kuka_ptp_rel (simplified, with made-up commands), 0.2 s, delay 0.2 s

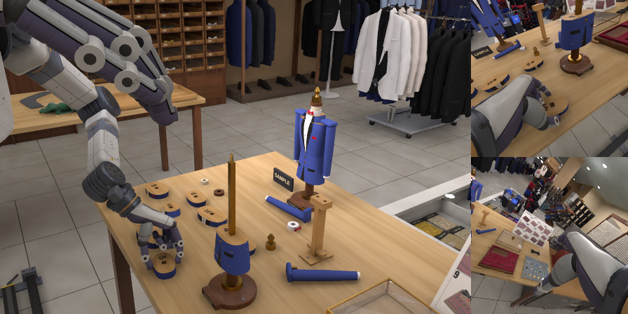R joints 112 99 -79 114 103 -65 -2, 449 -431 1367, 32 11 -94, 89 32 34, 96, tips 15 -12 123, 21 106 124, 4 106 125, -13 107 122, -28 104 102. L joints 24 44 -80 117 -13 -64 117, 398 90 870, 14 -40 -91, -95 -32 0, 31, tips 15 -15 124, 15 -77 126, 6 -43 74, -10 -40 66, -22 -39 60. Torso joints 855. Camera 551 -670 1458, 1 92 -40, 100 -1 0

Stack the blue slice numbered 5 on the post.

L: GRIP(12.7)
L: SET_thumb({thumb_x 1.0, thumb_y -7.8, thumb_z -1.9})
L: SET_index({index_x 0.9, index_y 11.7, index_z -2.9})
L: SET_middle({middle_x 0.0, middle_y 0.3, middle_z -1.7})
L: SET_ring({ring_x 0.1, ring_y 0.0, ring_z -2.1})
L: SET_little({little_x 0.7, little_y 0.0, little_z -1.3})
